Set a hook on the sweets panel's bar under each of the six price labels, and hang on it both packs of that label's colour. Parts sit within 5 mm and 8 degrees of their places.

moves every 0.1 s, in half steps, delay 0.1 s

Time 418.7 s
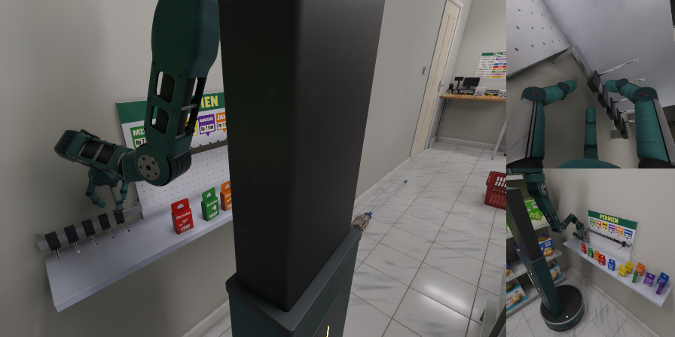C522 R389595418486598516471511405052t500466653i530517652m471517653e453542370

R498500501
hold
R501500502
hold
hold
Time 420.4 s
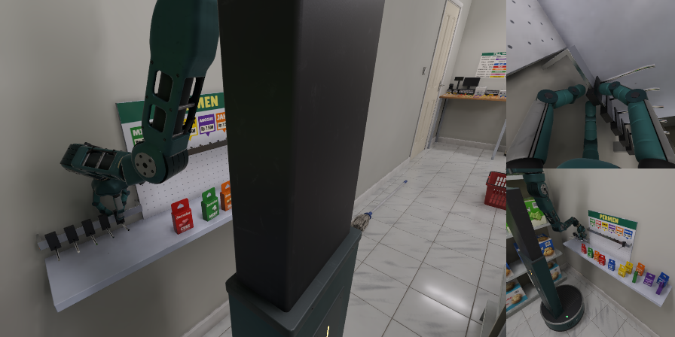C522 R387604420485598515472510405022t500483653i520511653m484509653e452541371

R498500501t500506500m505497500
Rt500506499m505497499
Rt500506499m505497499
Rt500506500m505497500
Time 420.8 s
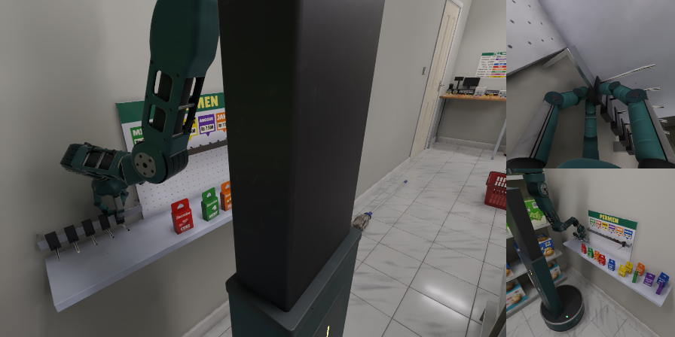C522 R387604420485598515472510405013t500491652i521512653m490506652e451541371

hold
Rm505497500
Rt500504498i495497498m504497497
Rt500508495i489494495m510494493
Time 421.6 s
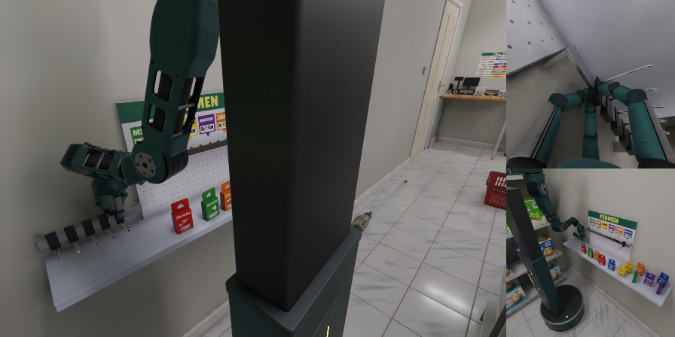C522 R387604420485598515472510405007t500494652i519511652m494504652e451541371

hold
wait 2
R498498501
hold
hold
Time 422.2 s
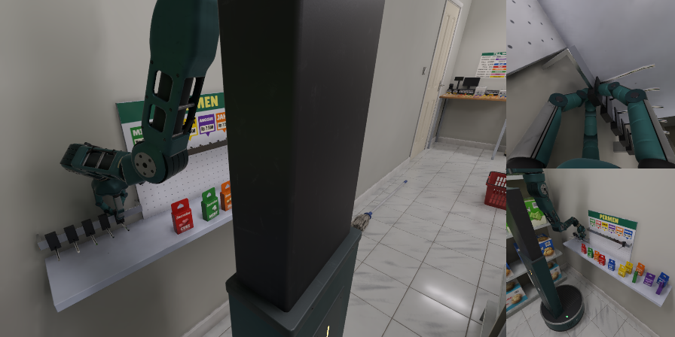C522 R387604420485598515472510405007t500494652i519511652m494504652e451541371

hold
R498480501
R498460501
R498446501
R498438501
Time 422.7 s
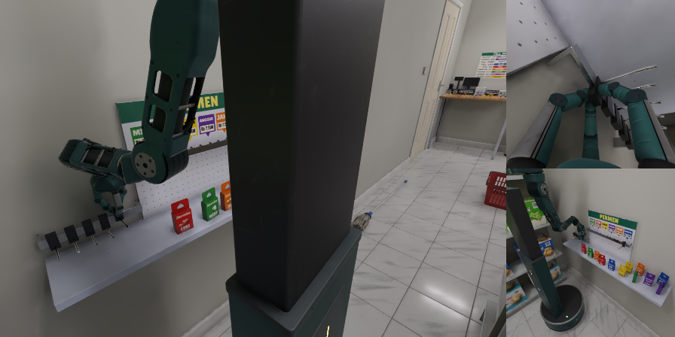C522 R387599420485598515472510405007t500494652i519511652m494504652e452542371

R501426502
R506414500
R521400506
R542392512
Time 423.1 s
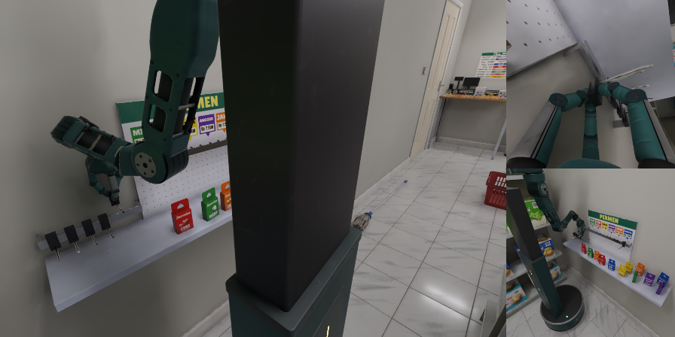C522 R388579421485598515472510405007t500494652i519511652m494504652e451541372

R568398521501500502500
R585412530
R599430540503500500500
R605446547
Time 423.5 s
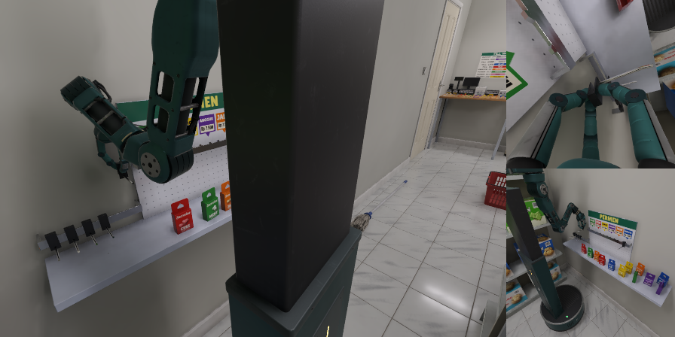C522 R402561426483597516472511405007t500494652i519511652m494504652e457543374

R609458555
R610468562502500499500
R606476567503500500500
R606484570
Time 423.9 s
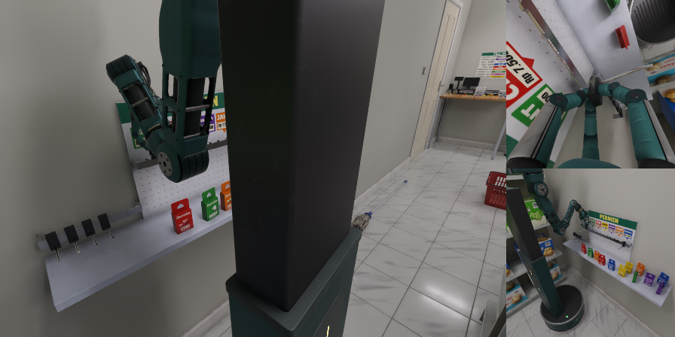C522 R425553438483597517472512405007t500494652i519511652m494504652e465544378

R604490577501502502500
R601494583504502502500
R596500586
R590506589503500500500
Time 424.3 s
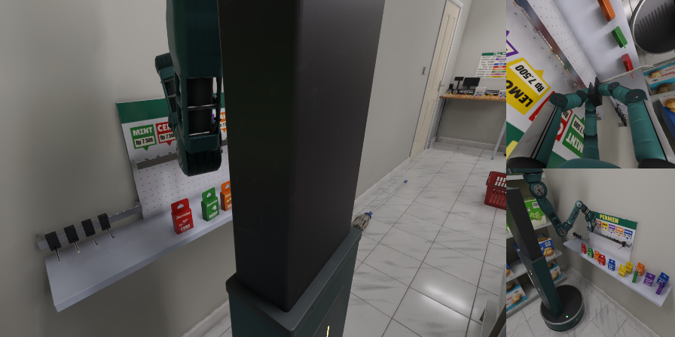C522 R447551455482597518471513405007t500494652i519511652m494504652e471543385

R585508595504500502500
R581512599
R573516603
R565520605503500500500
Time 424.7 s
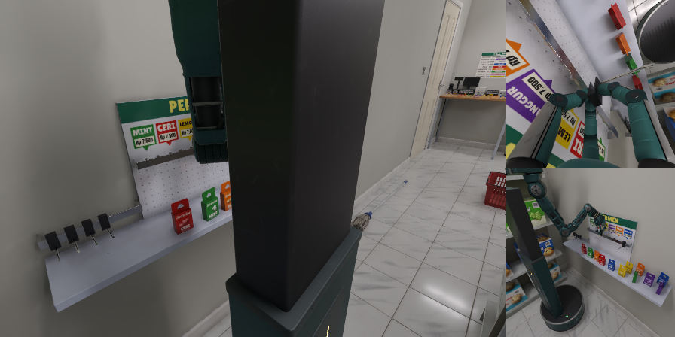C522 R467553478480596519471513405007t500494652i519511652m494504652e478539397

R552520600
R538520588503502500500
R521516566503502500500
R510512543
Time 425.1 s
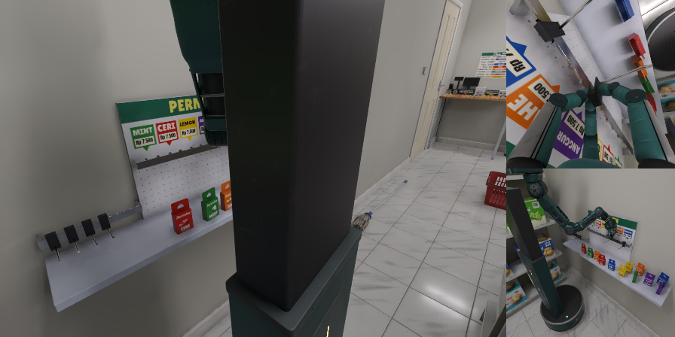C522 R476557495480596520471514405007t500494652i519511652m494504652e482532408

R501506523503500500500
R498502507
hold
hold
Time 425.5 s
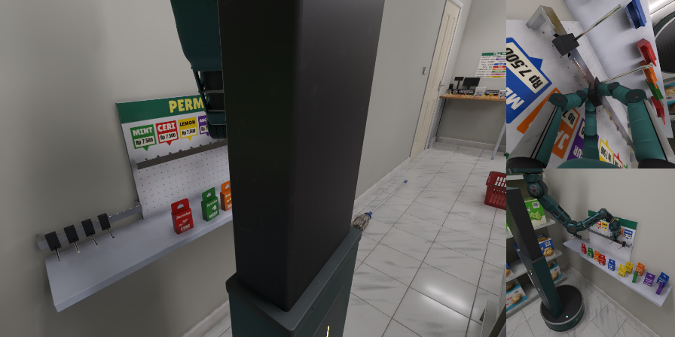C522 R477558499479596521471514405007t500494652i519511652m494504652e482531410

hold
hold
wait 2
R491500508
R483502517
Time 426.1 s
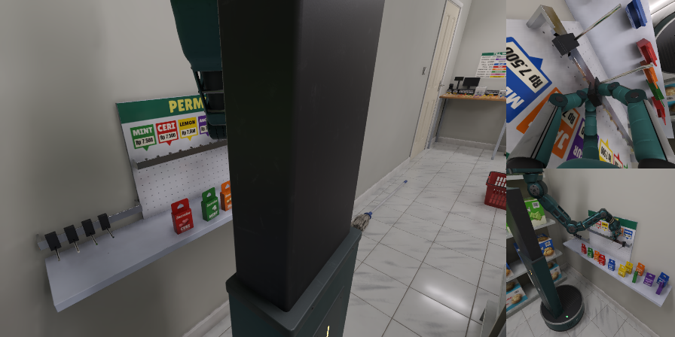C522 R477558500480596521471515405007t500494652i519511652m494504652e482531410

R483508517
R489516512
R494522505500502500500
R497524503
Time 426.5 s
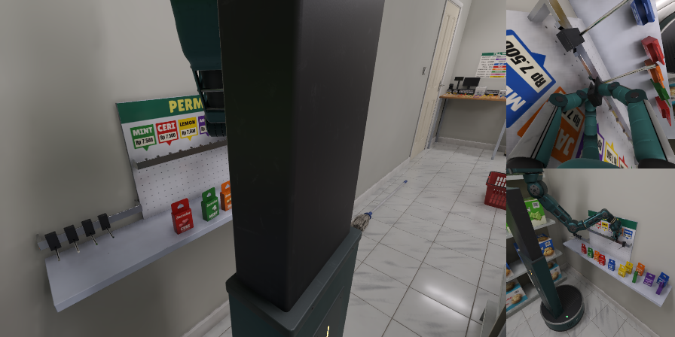C522 R474561503480596521471514405007t500494652i519511652m494504652e480530411

R497528500
R497532500
R498528501
hold
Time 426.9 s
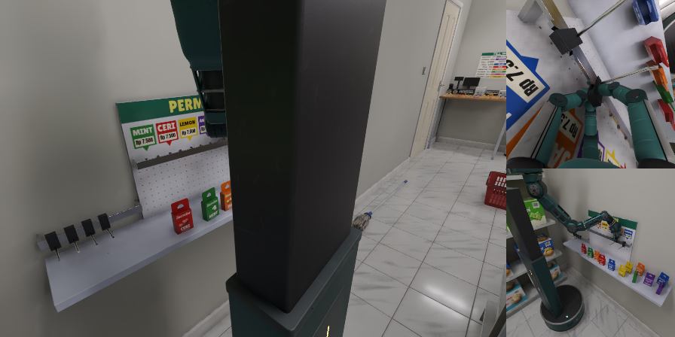C522 R474565503480596521470515406007t500494652i519511651m494504652e480531410

hold
hold
Rt500512493i485491493m514492491
Rt500503497i491495496m505497495
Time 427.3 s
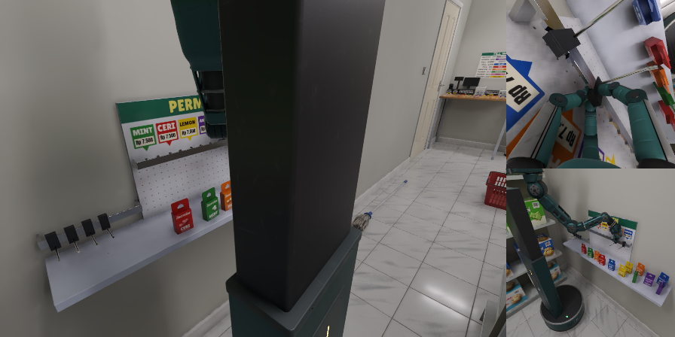C522 R474566503480596521470514406007t500494652i519511652m494504652e480531410

Rt500486500i502501500m489506500
Rt500474501i510506501m478513501
Rt500476500i511506501m477513501
Rt500482500i510506501m483510501
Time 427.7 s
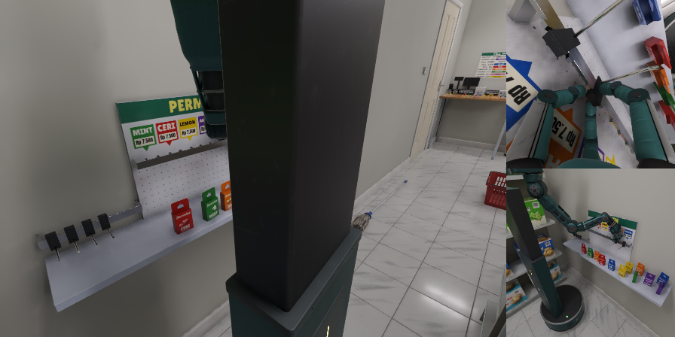C522 R473567503480596521470514406044t500470653i527516652m474515652e480531410

Rt500493499i504503500m493504500
Rt500497500
R499496498
R500482497
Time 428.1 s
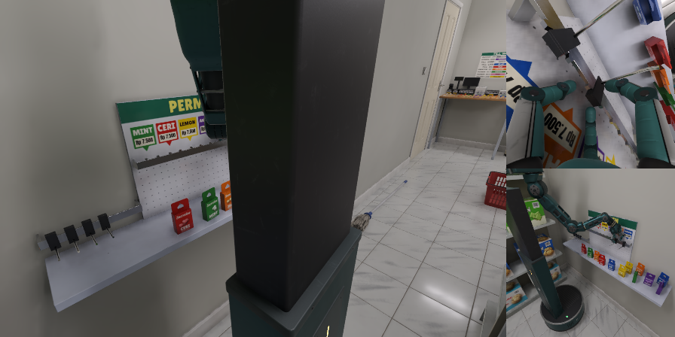C522 R474566503480596521470515406052t500465652i530517652m471517652e480531410

R503466495
R509456492
R513456484
R519452463
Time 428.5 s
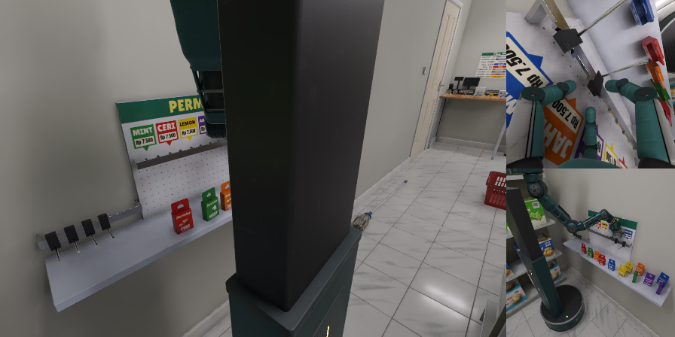C522 R475558501480596521470515406052t500465652i530517652m470517652e481531411

R522448439
R516450411497500500500
R505460388
R486478378496498498500
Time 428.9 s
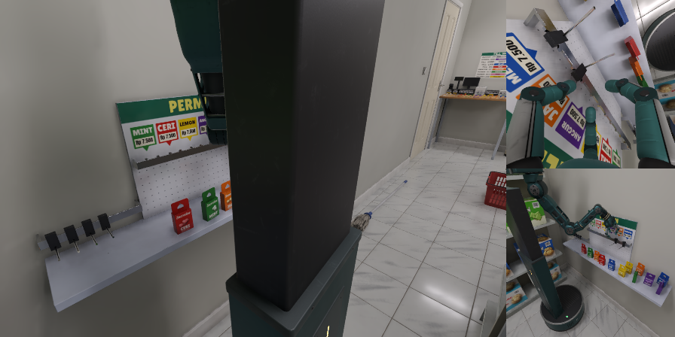C522 R478547480480596521470515406052t500465652i530517652m470517652e482536402

R468496378
R452510381496500498500
R440520386
R428530393496500498500
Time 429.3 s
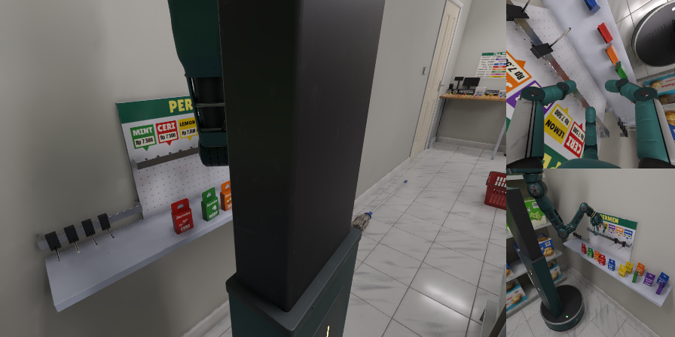C522 R469549458481596520470514406052t500465652i530517652m470517652e479544384

R422536401
R416540409
R409542417497498500500
R406546425496498498500
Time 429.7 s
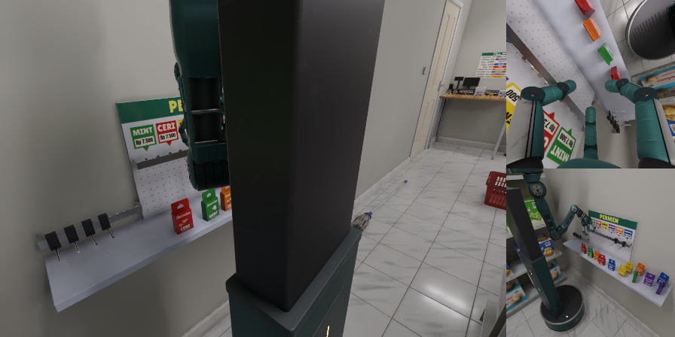C522 R452557438483597519471513405052t500465652i530517652m470517652e478547366

R401548432
R399550439497500500500
R396552444497500500500
R394552451497500500500
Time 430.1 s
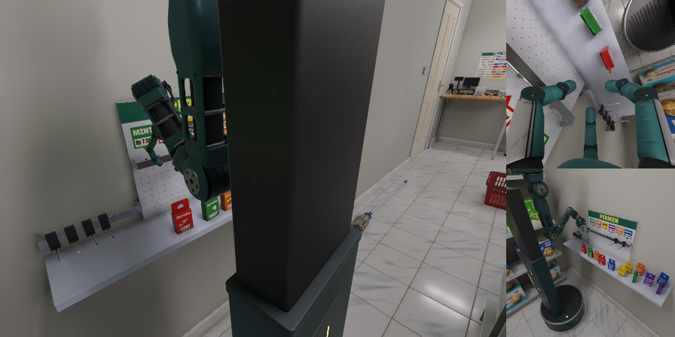C522 R430568425484597518471513405052t500465652i530517652m470517652e478547362

R390552456497500500500
R388554461
R388554466497498500500
R387556472
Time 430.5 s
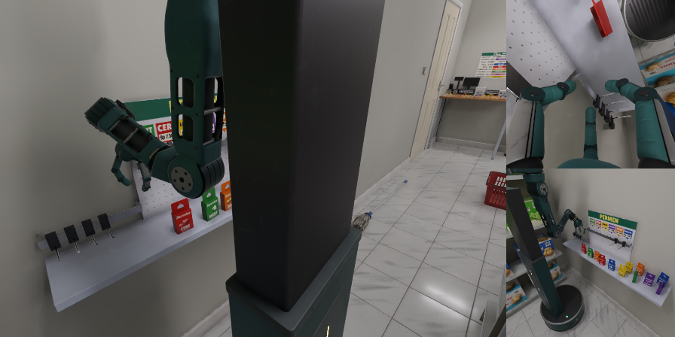C522 R407579416486598517471512405052t500465652i530517652m470517652e468546365

R389556476496500501500
R401552481
R416546487
R441536492
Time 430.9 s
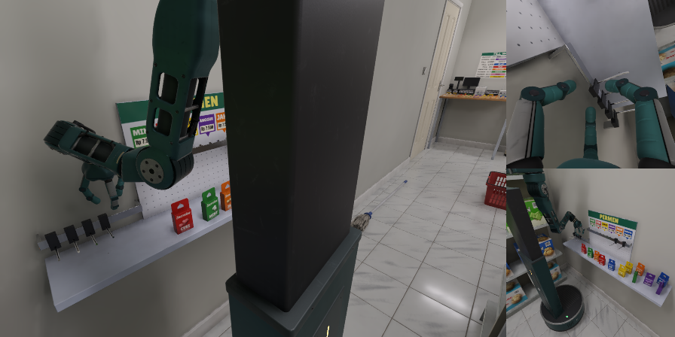C522 R384592412486598515471511405052t500465652i530517652m470517652e452542368

R462526495
R482514497
R496504498500500500500
hold
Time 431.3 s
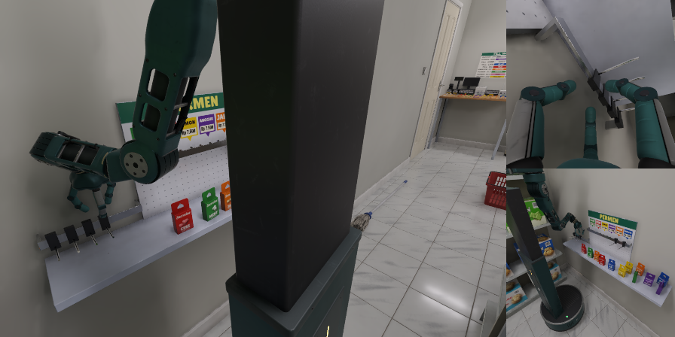C522 R380594411486598515471511405052t500465652i530517652m470517652e447540369

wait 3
R501500502
hold
R501500502
hold
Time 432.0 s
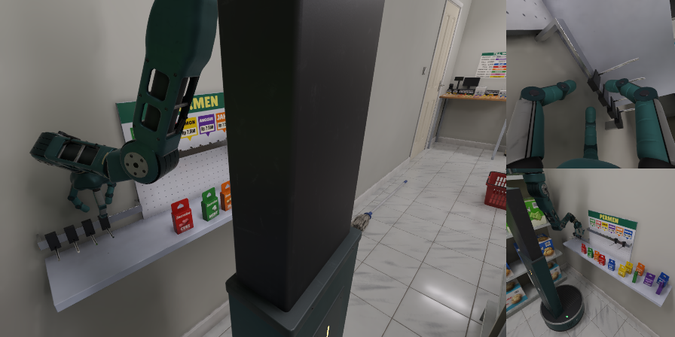C522 R381594411486598515471510405052t500465652i530517652m470517652e447540369

hold
hold
R497518503t500504500i496498500m504498500
R495536504500498500500
R494542505t500504500i496498500m504498500
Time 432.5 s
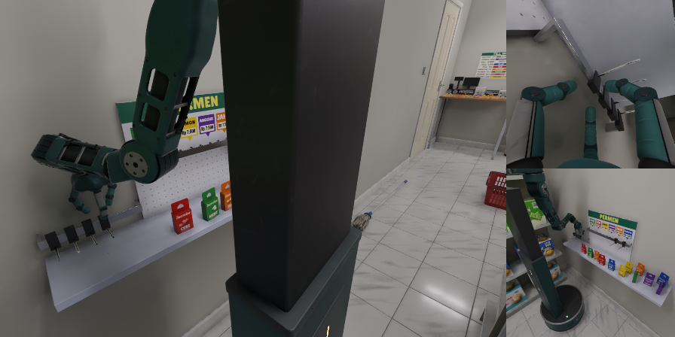C522 R380598412486598515471510405047t500468652i528516652m473516652e447540369

R494536505t500504500i496498500m504498500
R495526507t500504500i496498500m504498500
R497514505t500504500i496498500m504498500
R498506501t500504500i496498500m504498500
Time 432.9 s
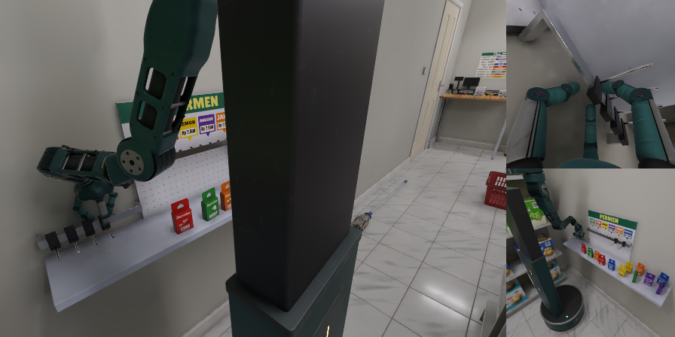C522 R379604413486598515472510405037t500473652i524514652m477513652e445539370

Rt500504500i496498500m504498500
Rt500504500i496498500m504498500
Rt500504500i496498500m504498500
Rt500504500i499500500m504498500
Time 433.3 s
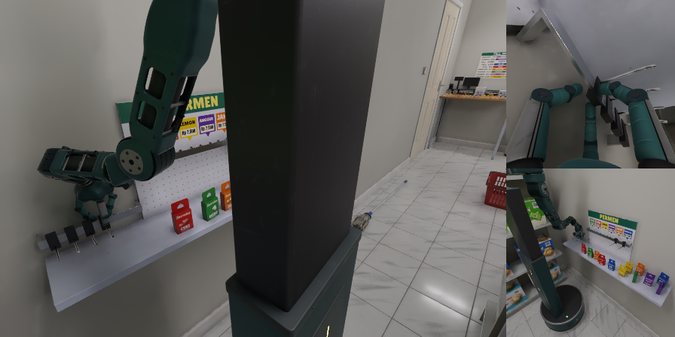C522 R379604413486598515472510405028t500478652i520512653m481511652e445539370

Rt500504500m504498500
Rt500504500m504498500
Rt500504500m504498500
Rt500504500m504498500
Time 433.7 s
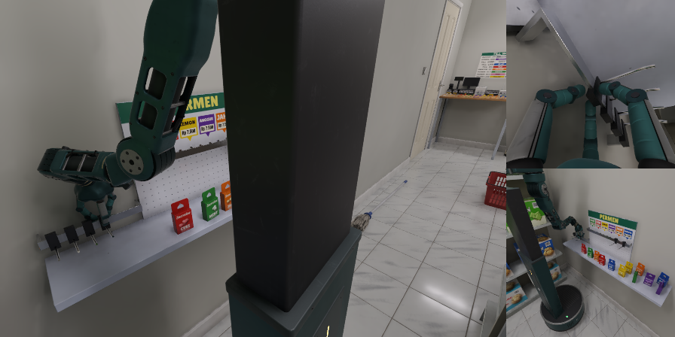C522 R379604413486598515472510405022t500483652i520512653m485508652e445539370

Rt500504500m504498500
Rt500504500m504498500
Rt500504500m504497500
Rt500504500m504497500
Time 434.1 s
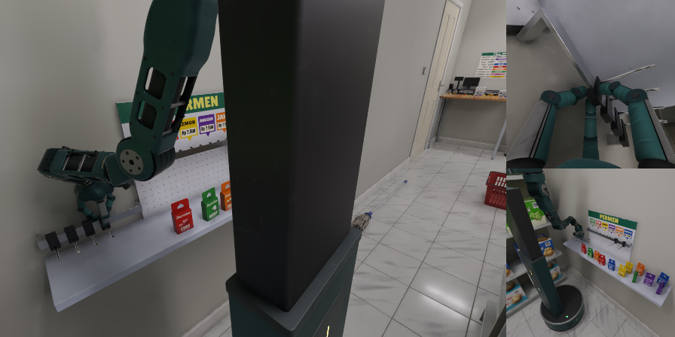C522 R379604413486598515472510405015t500488652i521512653m490506653e445539370

Rt500504500m505497500
Rt500504500m505497500
Rt500504500
Rt500505500
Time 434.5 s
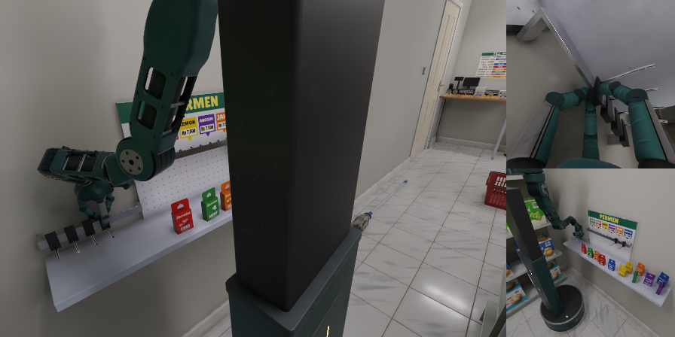C522 R379604413486598515472510405011t500491653i521512653m493504654e445539370

Rt500504497i493496497m507496495
Rt500508495i488493495m513493492
Rt500511493i483490492m517490488
R500496500m516491489
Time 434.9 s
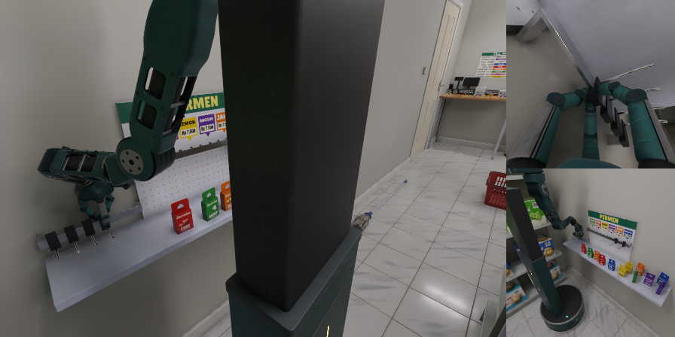C522 R379604413486598515472510405007t500493652i519511652m494503653e445539370

R500480500
R498462501
R498448501
R500440503
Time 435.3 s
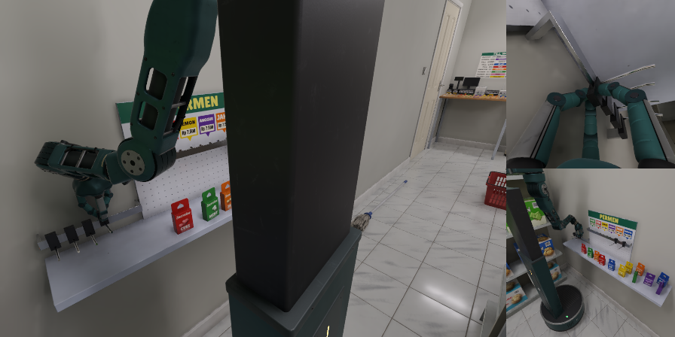C522 R379597413486598515472510405007t500493652i519511652m494503653e446539369

R501430502
R508422504
R532418507
R560416515501500502500
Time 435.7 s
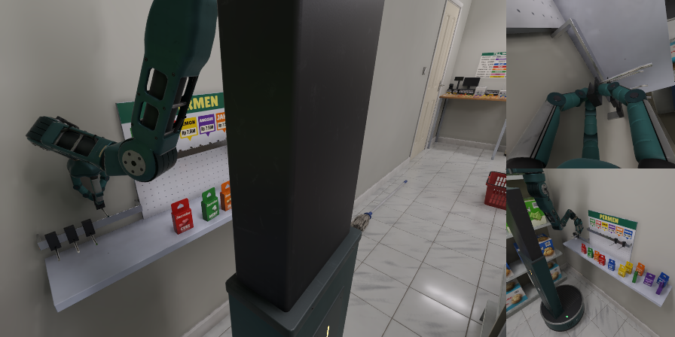C522 R383579414485598515472510405007t500493652i519511652m495503653e447540370

R586426527
R602436537501500502500
R608448545
R609456552503502500500
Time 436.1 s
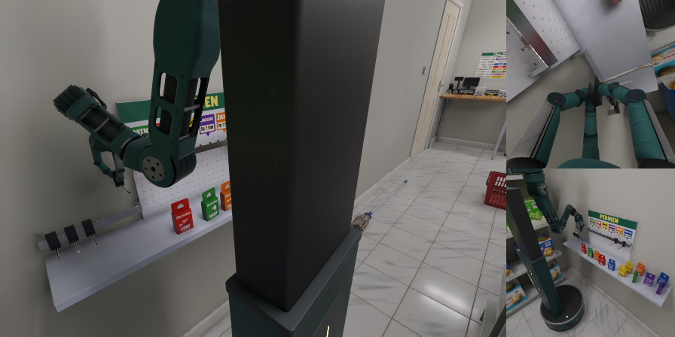C522 R405566422483597516472511405007t500493652i519511652m495503653e459544370

R609464558
R605468563503500500500
R603472570
R600478575503500500500
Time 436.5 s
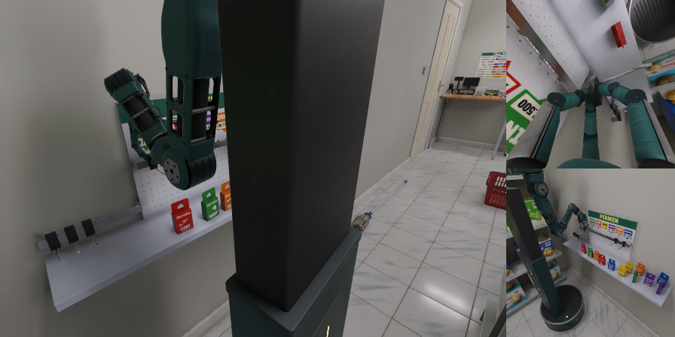C522 R427559436482597517471512405007t500493652i519511652m495503653e468546372

R597482581504500502500
R593486586
R587488591
R581492596503502500500
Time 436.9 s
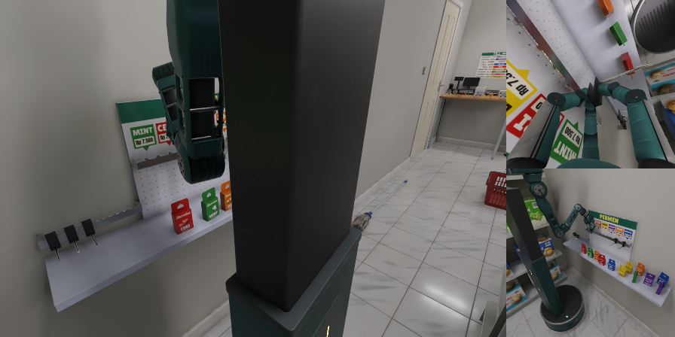C522 R444556452481596518471512405007t500493652i519511652m495503653e472545379

R573498603504502502500
R565502605504500502500
R552506600
R536510587
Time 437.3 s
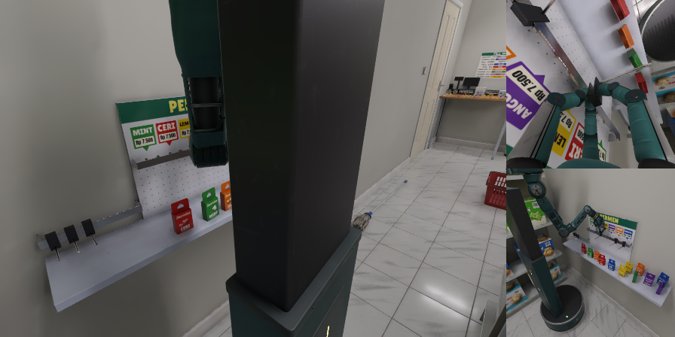C522 R458557474480596520471513405007t500493652i519511652m495503653e475541392

R523512567503502500500
R510510543
R502506522
hold
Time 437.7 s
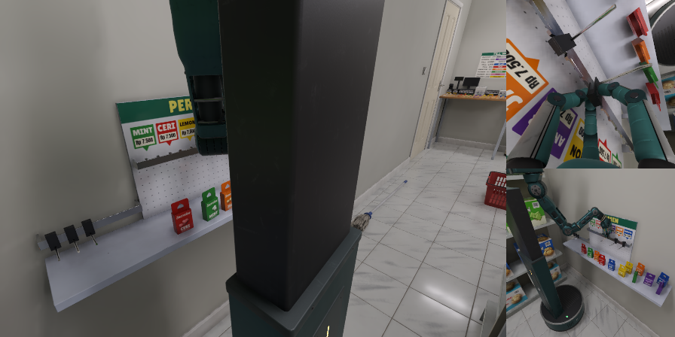C522 R462559485480596521471514405007t500493652i519511652m495503653e476538399

hold
hold
hold
hold
R499500498
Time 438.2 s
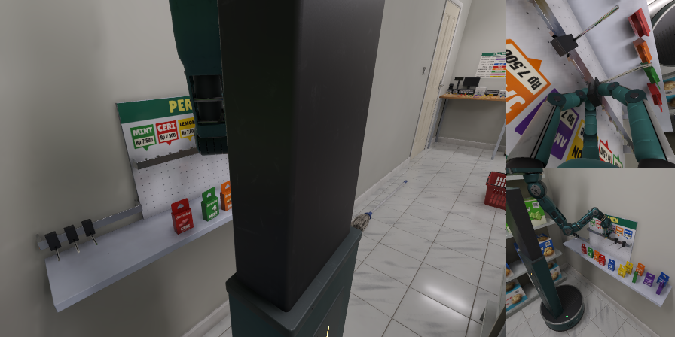C522 R462559485480596521470515406007t500493652i519511652m495503653e476538398

hold
hold
hold
R489500509
R481500518
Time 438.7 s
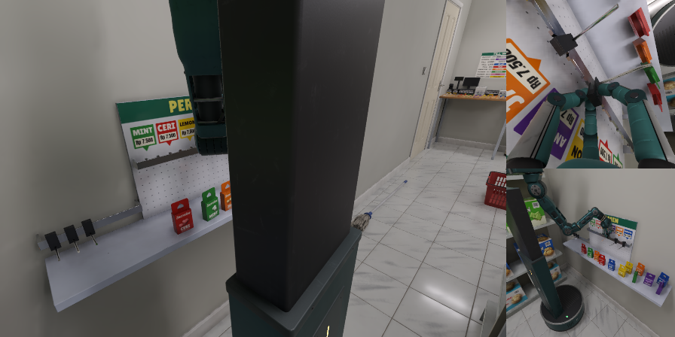C522 R461559485480596521470515406007t500493652i519511652m495503653e475538399

R481506518
R486512514
R494520508
R497524503
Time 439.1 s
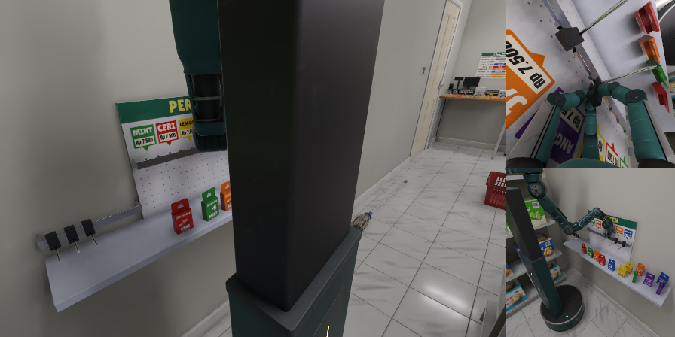C522 R459561488480596521470514406007t500493652i519511652m495503653e474537401

R498530501
R497530503
R498524501
hold
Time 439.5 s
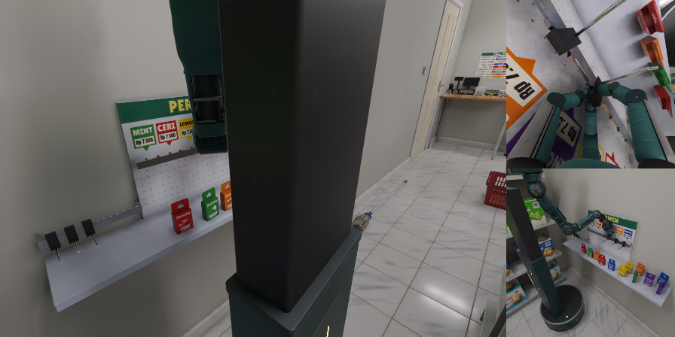C522 R458566488480596521471514405007t500493652i519511652m495503653e474538399

hold
hold
Rt500507495i487493494m512493491
Rt500494499i497498498m498501497
Rt500479501i507504500m482511500
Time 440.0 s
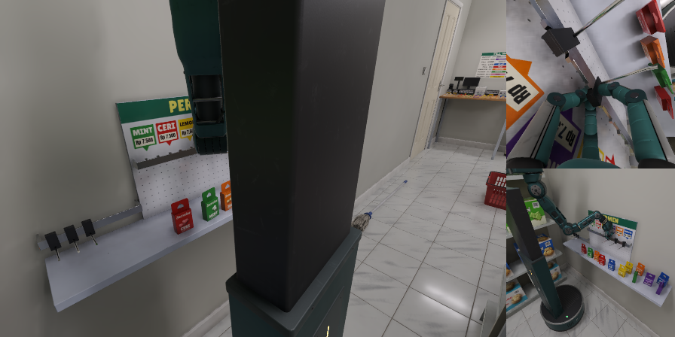C522 R458566488480596521471514406007t500492652i519511652m494503652e474538399

Rt500474501i511506501m477513500
Rt500478501i512507501m475514501
Rt500490500i507504501m487508501
Rm495503500
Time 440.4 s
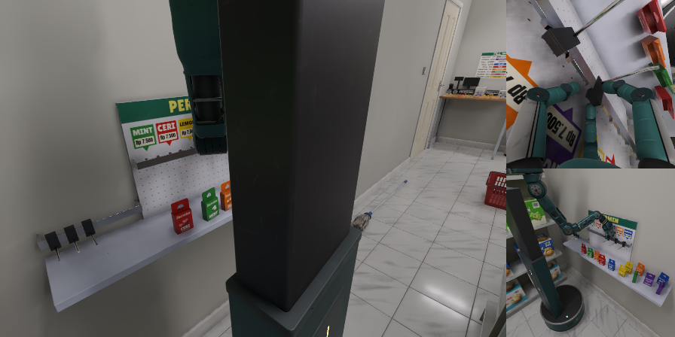C522 R458567488480596521470514406050t500467652i529517652m472516652e474538399

hold
R500490500
R500474497i499500500
R505462493
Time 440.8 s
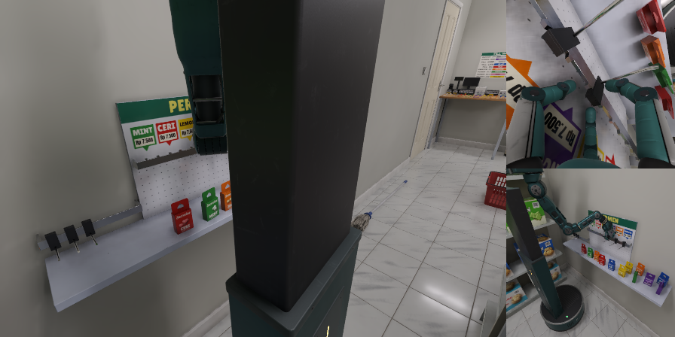C522 R458565488480596521470515406053t500465653i530518653m470517652e474538399

R507462486
R504470468
R501480439
R491490411
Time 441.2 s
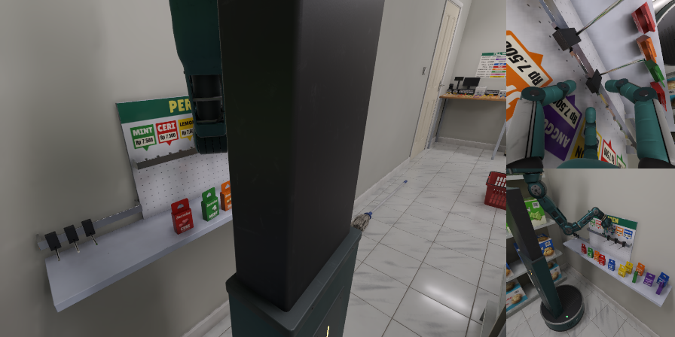C522 R459558481480596521470515406053t500465653i530517653m470517652e475539396

R475498390497498500500
R461508379496498498500
R450514378
R439520384497500497500
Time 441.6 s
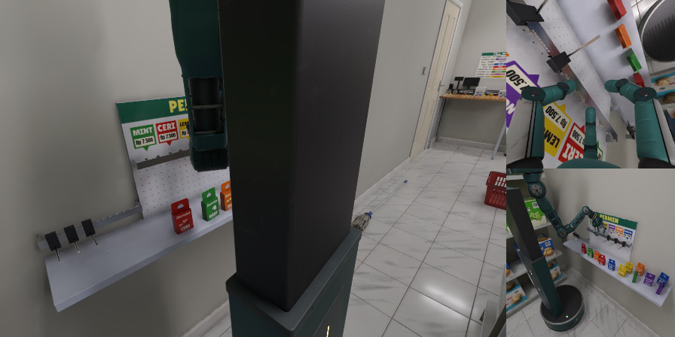C522 R454558460480596521471514405053t500465653i530517653m470517652e475545378

R430524392496500498500
R418526396496500498500
R412528404496500498500
R407532411
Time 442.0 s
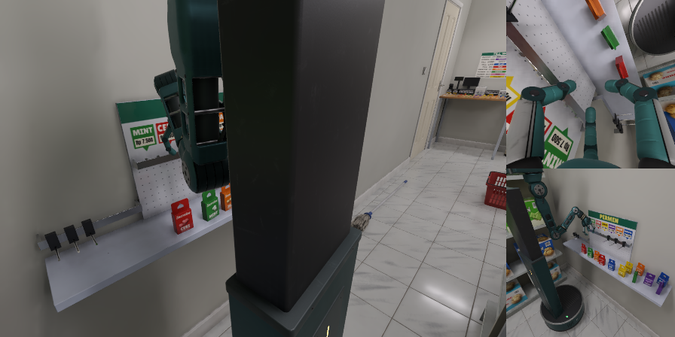C522 R438563437482596519471514405053t500465653i530517653m470517652e476547365

R401534419496500498500
R396538426
R389540434
R387542441496498498500
